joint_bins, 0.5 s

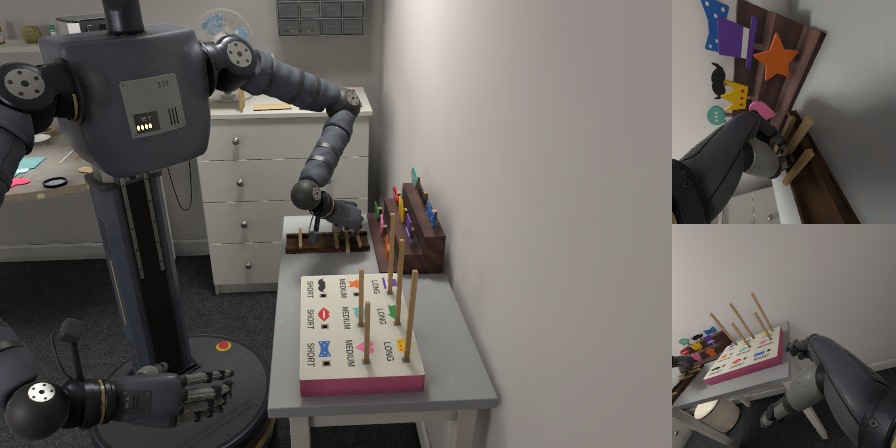R joints 42 44 -55 58 141 -65 -33, 545 -212 126, -39 80 -46, 88 47 8, 96, tips 15 -12 123, 21 106 124, 4 106 125, -13 107 122, -28 104 102. L joints 32 64 -85 120 20 -109 104, 274 408 27, -43 38 -82, -67 -74 1, 0, tips 15 -38 124, 16 -56 126, 6 -44 67, -9 -40 59, -21 -40 54. Torso joints 677. Base. Camera 1164 -497 719, -64 62 -46, 70 71 -1

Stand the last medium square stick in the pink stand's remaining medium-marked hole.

128 128 128 128 128 128 128 255 128 128 128 128 128 128 128 128 128 128 128 128 128 128 128 135 148 146 158 135 139 136 0 128 128 128 128 128 128 128 128 126 127 127 126 128 127 126 128 128 128 128
